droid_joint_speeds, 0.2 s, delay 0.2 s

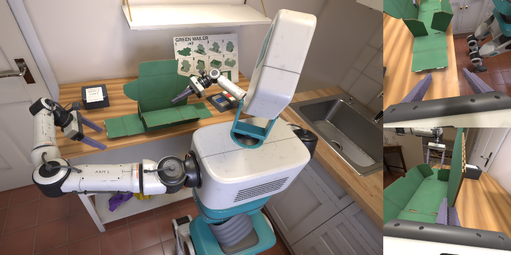R joints 71 10 -54 46 115 -74 -73, 591 80 52, -10 90 -43, 99 11 0, 2. L joints 101 81 -100 73 -53 92 -91, 426 457 30, 6 -58 -82, -99 -10 0, 100. Torso joints 308. Base. Camera -276 339 767, 65 -29 -71, -32 -94 9

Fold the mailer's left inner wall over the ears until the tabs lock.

[-0.02, 0.00, 0.02, -0.02, 0.01, 0.00, -0.06, 1.00, 0.00, 0.00, 0.00, -0.01, 0.00, 0.00, 0.00, 0.22, 0.000, 0.000, 0.000, 0.00]
